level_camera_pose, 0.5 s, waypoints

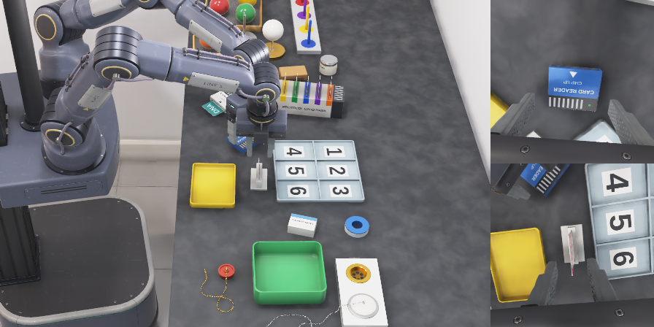R 64 1272 1413, 0 99 14, 100 0 -3, 36. L 38 1332 1555, 0 100 0, 73 0 69, 90. Camera 1380, 2 68 73, 100 -2 0
R516818603500599514600500497036 L509833639500600500573500569090

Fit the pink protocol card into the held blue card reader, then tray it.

R516825606500599514600500497036 L511842637500600500572500569090
